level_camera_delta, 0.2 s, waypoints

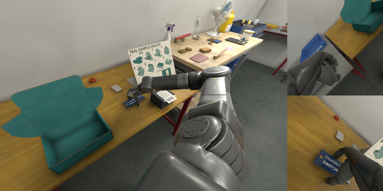R -39 570 565, 0 100 1, -64 0 77, 77, tips 15 1 125, 23 93 126, 6 91 125, -10 40 66, -21 39 60. L -496 415 -136, 0 100 0, 46 0 -89, 26, tips 15 -26 124, 24 -67 125, 6 -67 125, -10 -40 66, -21 -39 60. Base. Head -52 41. Camera 585, 3 68 74, 100 -5 0

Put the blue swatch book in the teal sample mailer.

R500501500500500500499t500502500i499500500m500499500r500500500l500500500 L500500500500500500499t500500500i500500500r500501500l500500500 B500500500
